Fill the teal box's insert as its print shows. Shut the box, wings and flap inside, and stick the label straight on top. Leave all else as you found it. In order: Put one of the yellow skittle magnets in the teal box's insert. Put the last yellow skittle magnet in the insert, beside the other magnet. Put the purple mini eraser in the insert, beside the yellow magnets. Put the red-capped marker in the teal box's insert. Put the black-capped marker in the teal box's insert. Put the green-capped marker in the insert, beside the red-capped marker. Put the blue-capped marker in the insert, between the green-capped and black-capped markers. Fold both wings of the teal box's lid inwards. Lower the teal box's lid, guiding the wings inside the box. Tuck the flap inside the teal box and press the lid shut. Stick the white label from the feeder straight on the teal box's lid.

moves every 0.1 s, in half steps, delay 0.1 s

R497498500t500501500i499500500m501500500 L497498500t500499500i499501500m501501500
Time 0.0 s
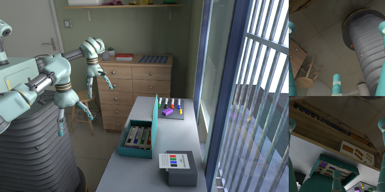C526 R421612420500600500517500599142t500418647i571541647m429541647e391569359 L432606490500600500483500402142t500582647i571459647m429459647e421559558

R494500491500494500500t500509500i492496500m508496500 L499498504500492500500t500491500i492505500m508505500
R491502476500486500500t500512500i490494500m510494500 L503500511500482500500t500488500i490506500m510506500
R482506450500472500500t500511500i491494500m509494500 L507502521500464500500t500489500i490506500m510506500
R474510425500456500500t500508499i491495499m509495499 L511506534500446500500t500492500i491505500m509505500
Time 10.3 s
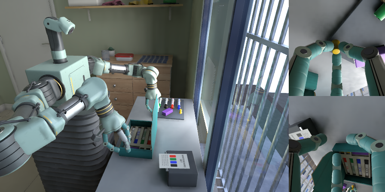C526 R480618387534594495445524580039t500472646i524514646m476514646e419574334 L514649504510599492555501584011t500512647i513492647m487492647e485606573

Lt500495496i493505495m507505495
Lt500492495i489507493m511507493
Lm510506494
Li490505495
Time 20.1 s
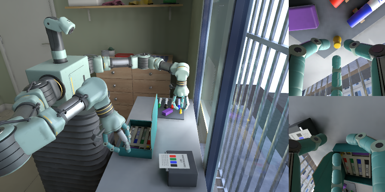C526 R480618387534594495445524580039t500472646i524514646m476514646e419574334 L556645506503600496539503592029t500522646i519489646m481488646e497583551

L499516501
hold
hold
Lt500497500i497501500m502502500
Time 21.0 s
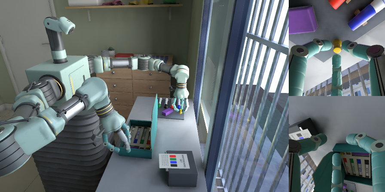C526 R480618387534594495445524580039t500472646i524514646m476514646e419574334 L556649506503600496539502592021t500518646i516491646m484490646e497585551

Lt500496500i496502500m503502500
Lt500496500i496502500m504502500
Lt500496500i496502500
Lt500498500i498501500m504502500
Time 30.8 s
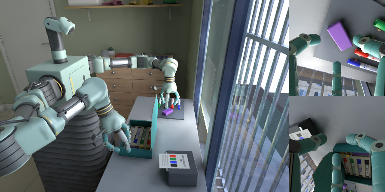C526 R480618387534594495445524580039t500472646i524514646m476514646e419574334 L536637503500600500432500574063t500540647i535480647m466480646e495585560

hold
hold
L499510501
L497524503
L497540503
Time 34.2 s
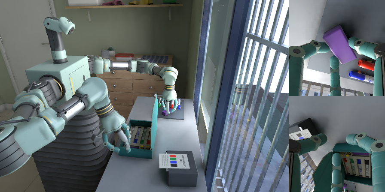C526 R480618387534594495445524580039t500472646i524514646m476514646e419574334 L536649503500600500432500574032t500531647i515486643m485486644e494593560

L499458501
L496424501
L489402500
L462396498497506497500
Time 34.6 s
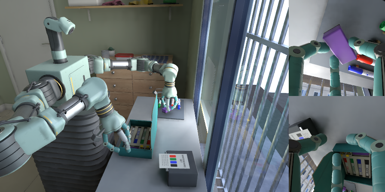C526 R480618387534594495445524580039t500472646i524514646m476514646e419574334 L536643503500600500432500574032t500531647i515486643m485486644e494590560

L429410496496514499500
L395440493493524498500m502508498
L374468491492528497500
L363490485490532498500
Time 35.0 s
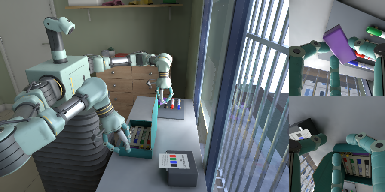C526 R480618387534594495445524580039t500472646i524514646m476514646e419574334 L527630502501600498437502578032t500531647i515486643m485486644e493582564

L363500476490532498500
L372504457490534498500i499508499m502509498
L385504433490534498500e513522471
L408502405487536498500e527518433
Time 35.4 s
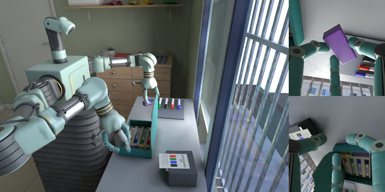C526 R480618387534594495445524580039t500472646i524514646m476514646e419574334 L504629497502600492454508588032t500531647i515486644m485486644e491586569

L431502386487536498500
L451502372487536498500
L463500366489534497500
L468500364490534498500
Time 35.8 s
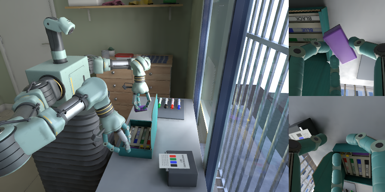C526 R480618387534594495445524580039t500472646i524514646m476514646e419574335 L494630481501599486470514594032t500531647i515486644m485486644e495588557

L471500364490532498500
L473500362489532497500
L474500364489532497500
L474500364489532497500i499509498m501510497
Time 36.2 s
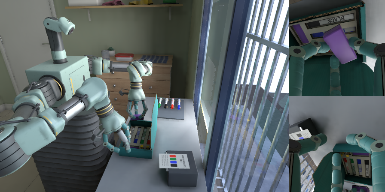C526 R480619387534594495445524580039t500472646i524514646m476514646e419574335 L489630456499598480490519598032t500531647i515486644m485486644e499590537

L474500367490532496500
L474502378490532496500
L478506394490530496500
L480516416492522497500
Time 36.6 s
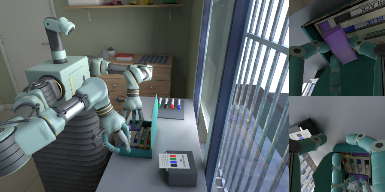C526 R480619387534594495445524580039t500472646i524514646m476514646e419574335 L485631435497597476508524597032t500531647i515487644m485487643e499590518

L486530436
L491546459
L495556477497502500500
L496558490
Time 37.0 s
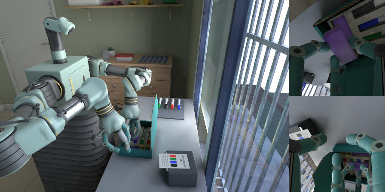C526 R480618387534594495445524580039t500472646i524514646m476514646e419574335 L483636424496596474515527595032t500531647i515487644m485487643e497593508

L497550500
L499532501
Li500508498m500509498
hold
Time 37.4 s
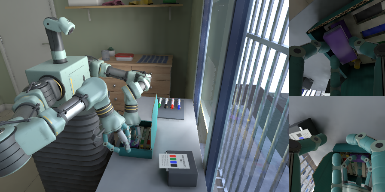C526 R480618387534594495445524580039t500472646i524514646m476514646e419574335 L482644423495596473516528595032t500531647i515487644m485487643e496599507

hold
hold
L499498504504500499500
L499500504509498497500
L499504504511498497500
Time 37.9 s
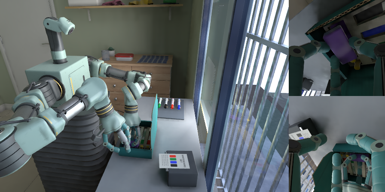C526 R480618387534594495445524580039t500472646i524514646m476514646e419574335 L482644423496596473516527595032t500531647i515487644m485487643e496600507

L499508504
L497512503
L497512503
L499512501
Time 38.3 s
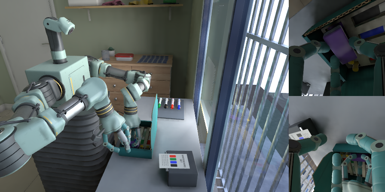C526 R480619387534594495445524580039t500472646i524514646m476514646e419574335 L482646424497597478515522596032t500531647i515487644m485487643e495598505

L499508501t500485495i501508499m500510499
hold
hold
hold
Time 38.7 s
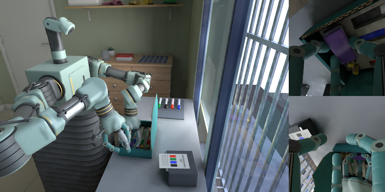C526 R480618387534594495445524580039t500472646i524514646m476514646e419574335 L482648424497597478515522596032t500531647i515487644m485487644e495600505

hold
Lt500492497i500504499m501504499
Lt500499500i500501500m500501500
Lt500501500i501499500m499499500
Lt500502500i503499500m497499500
Lt500503499i504498500m496498500
Lt500506499i510496501m489496501
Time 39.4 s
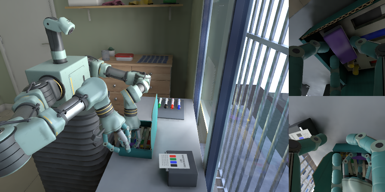C526 R480618387534594495445524580039t500472646i524514646m476514646e419574335 L482648424497597478515522596035t500534647i516486644m484486644e495600505

Li511496502m488496502
Lt500501500i510498502m489498502
Lt500498500i507499502
Lt500497500
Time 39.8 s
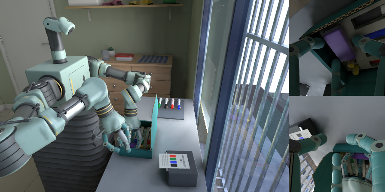C526 R480618387534594495445524580039t500472646i524514646m476514646e419574335 L482648424497597478515522596053t500539647i527482645m473482646e495600505

L500492503m498500500
L500480503
L500464506i501500500
L498444510
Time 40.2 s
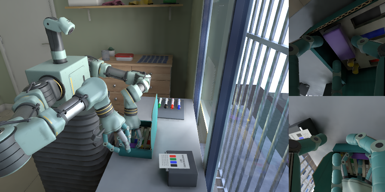C526 R480618387534594495445524580039t500472646i524514646m476514646e419574335 L482647424497598478515522596055t500536647i530482646m469482646e495599505

L504430524
L512424553
L521432580500504500500t500495500i496502500m504502500
L522450598501514499500
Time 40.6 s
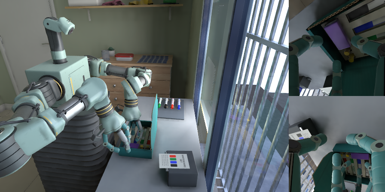C526 R480619387534594495445524580039t500472646i524514646m476514646e419574335 L483638427497597478515522596056t500536647i531482646m469482646e497593508

L522470606503524497500t500495500i496502500
L521484614504536496500t500495500i496503500m504502500
L522492621504542496500t500495500i496503500m503502500
L522498626504548496500m503502500
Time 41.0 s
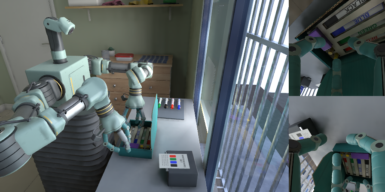C526 R480618387534594495445524580039t500472646i524514646m476514646e419574335 L488632445496598480529521594044t500529647i526485646m474485646e500588523

L523500631504548496500
L522500632506550494500t500495498i494503498m506504498
L522498632506548494500t500499500i499501500m501500500
L522498632506548494500t500495498i494503498m505503498
